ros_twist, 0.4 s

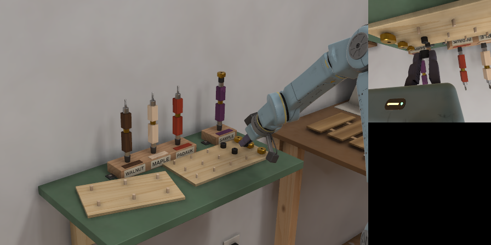R 650 -211 948, 66 0 -75, 0 100 0, 17. Base. Camera -317 831 1598, 70 -60 -39, -64 -77 1

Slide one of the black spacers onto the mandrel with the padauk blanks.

twist: {linear: {x: 0.102, y: 0.094, z: 0.155}, angular: {x: 0.00, y: 0.00, z: 0.00}}
gripper: {position: 0.009}
cmd_vel: {linear: {x: 0.000, y: 0.000}, angular: {z: 0.000}}
